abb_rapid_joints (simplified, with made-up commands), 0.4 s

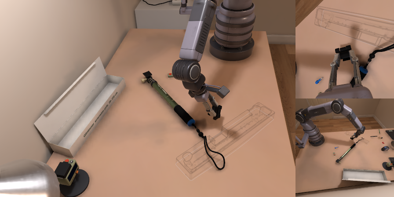R joints 15 70 66 22 66 72, 500 -65 831, -22 42 -88, 95 -11 -29, 24. Camera 1085 -83 1406, -70 -24 -67, -24 97 -10
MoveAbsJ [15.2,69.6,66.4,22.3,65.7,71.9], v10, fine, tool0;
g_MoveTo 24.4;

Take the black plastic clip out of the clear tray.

MoveAbsJ [20.8,71.7,68.7,32.2,70.2,49.0], v100, fine, tool0;
g_MoveTo 16.7;
